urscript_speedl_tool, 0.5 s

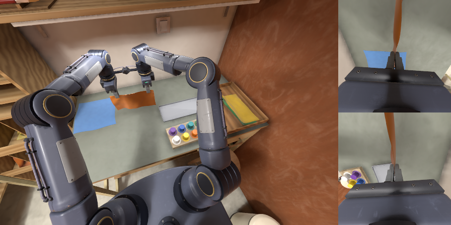R -124 507 546, 0 100 1, -23 -1 97, 2. L -296 507 503, 0 100 1, 24 1 -97, 2. Base. Camera 674, 0 80 60, 100 0 0

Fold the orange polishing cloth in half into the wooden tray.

speedl(in_tool([-0.010, -0.129, -0.044, 0.00, 0.00, 0.09]), a=5) # right
rq_move(253) # right
speedl(in_tool([0.010, 0.112, -0.044, 0.00, -0.01, 0.11]), a=5) # left
rq_move(254) # left
set_base([0.000, 0.000, 0.000])
